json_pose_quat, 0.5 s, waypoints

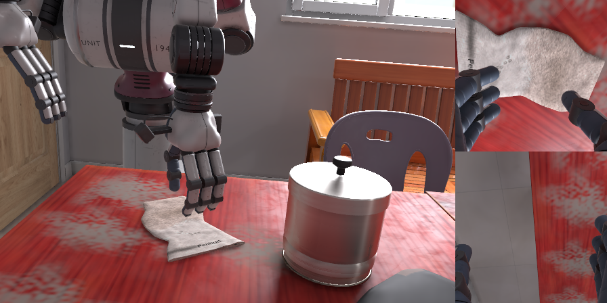R 633 -74 933, 0 0 -100, 0 100 0, 126, tips 0 -75 145, 23 74 147, 0 74 147, -23 74 147. L 590 197 799, -3 -3 -100, -78 -62 4, 67, tips 0 43 145, 23 -42 147, 0 -42 147, -23 -42 147. Camera 1209 281 1076, -95 -3 -31, -6 100 7
{"right": {"position": [0.633, -0.074, 0.933], "rotation": [0.000, 0.000, 1.000, 0.000], "gripper": 0.126, "thumb": [0.000, -0.075, 0.145], "index": [0.023, 0.074, 0.147], "middle": [0.000, 0.074, 0.147], "ring": [-0.023, 0.074, 0.147]}, "left": {"position": [0.590, 0.197, 0.799], "rotation": [0.020, 0.900, -0.435, -0.009], "gripper": 0.067, "thumb": [0.000, 0.043, 0.145], "index": [0.023, -0.042, 0.147], "middle": [0.000, -0.042, 0.147], "ring": [-0.023, -0.042, 0.147]}}

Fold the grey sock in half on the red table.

{"left": {"position": [0.601, 0.185, 0.785], "rotation": [0.000, 0.877, -0.480, 0.001], "gripper": 0.068, "thumb": [0.000, 0.044, 0.145], "index": [0.023, -0.043, 0.147], "middle": [0.000, -0.043, 0.147], "ring": [-0.023, -0.043, 0.147]}}
